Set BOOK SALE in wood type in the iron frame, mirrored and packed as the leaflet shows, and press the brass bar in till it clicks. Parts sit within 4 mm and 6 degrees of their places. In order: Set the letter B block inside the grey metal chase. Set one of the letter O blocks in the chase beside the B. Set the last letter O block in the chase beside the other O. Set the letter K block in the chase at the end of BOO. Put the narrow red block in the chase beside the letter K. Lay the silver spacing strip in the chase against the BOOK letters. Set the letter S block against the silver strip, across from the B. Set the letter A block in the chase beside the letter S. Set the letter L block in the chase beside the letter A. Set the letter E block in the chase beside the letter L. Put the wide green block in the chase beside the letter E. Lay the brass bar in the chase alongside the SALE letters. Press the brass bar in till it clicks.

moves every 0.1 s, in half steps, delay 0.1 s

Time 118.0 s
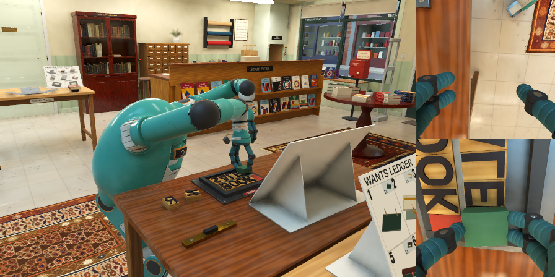C518 R534616538513598485440520577045t500469645i512531646m488531646e495550479 L541606599500600500442500582070t500544646i512457646m488457646e536556672

R498512500
R500512498
R500512498
R500512498
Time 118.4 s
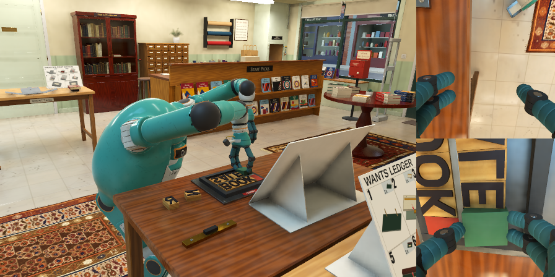C518 R534618538513598485440520577045t500469645i512531646m488531646e496552479 L541606599500600500442500582070t500544646i512457646m488457646e536556672

R500510498
R498506498
R498504498
hold
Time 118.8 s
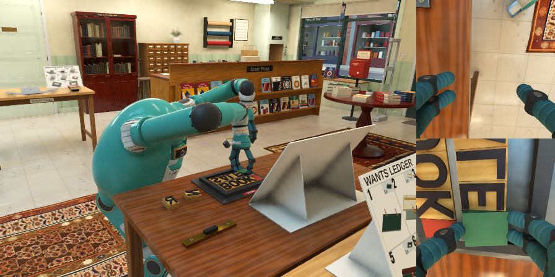C518 R534619538513598485440520577045t500469645i512531646m488531646e496553479 L541606599500600500442500582070t500544646i512457646m488457646e536556672

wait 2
R500500496t500509498i500494499m500493499
R502500496t500501500i500499500m500499500
R502498496t500498500i500501500m500501500
R502496494t500497500i500502500m500502500
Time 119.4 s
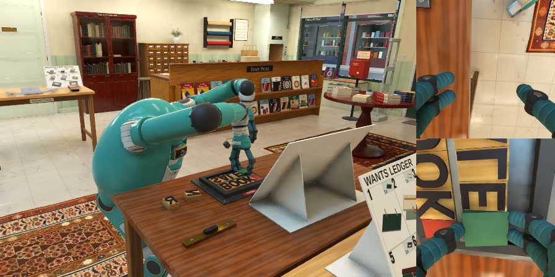C518 R534620538513598485440520577046t500468645i512532647m488532647e496553479 L541606599500600500442500582070t500544646i512457646m488457646e536556672

R502494494t500496500i500503500m500503500
R502490496t500494500i500505500m500505500
R502482500i500504500m500505500
R500474502i500504500
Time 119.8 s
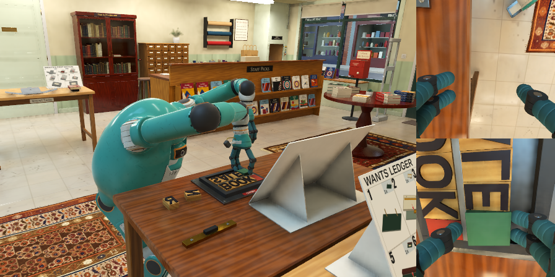C518 R534618537513598485440520577055t500464645i512537647m488536647e496552478 L541606599500600500442500582070t500544646i512457646m488457646e536556672

R498462500i500501500m500501500
R494450488502500500500
R484456447504500502500i500499500
R469468407504500504500
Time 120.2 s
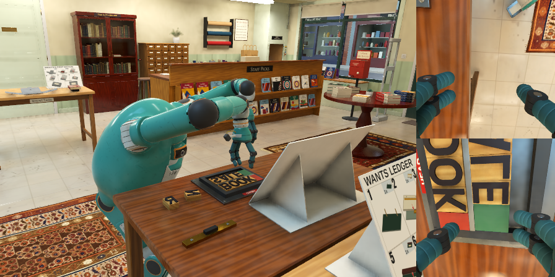C518 R534611536513598485440520577061t500461645i512539647m488539647e493549478 L541606599500600500442500582070t500544646i512457646m488457646e536556672

R460484383506500504500e411504415
R458496377506500504500e399508417
R458500377504498506500
R458500377504498506500
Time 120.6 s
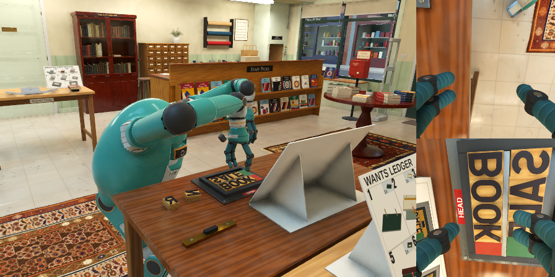C518 R527606513510599489439515578061t500461645i512539647m488539647e475550460 L541606599500600500442500582070t500544646i512457646m488457646e536556672

R458500377506500504500
R458500375504500504500
R458498377504498506500
R458498377504498506500
